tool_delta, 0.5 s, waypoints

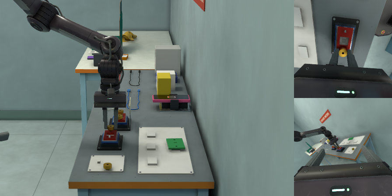R -377 402 1116, 72 7 69, 60 44 -67, 110. L -127 600 1616, 0 100 -1, -100 0 -3, 23. Base. Camera 651, 0 29 96, 100 0 0

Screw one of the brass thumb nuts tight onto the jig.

R500500501 L499500503501500514477 B500500500
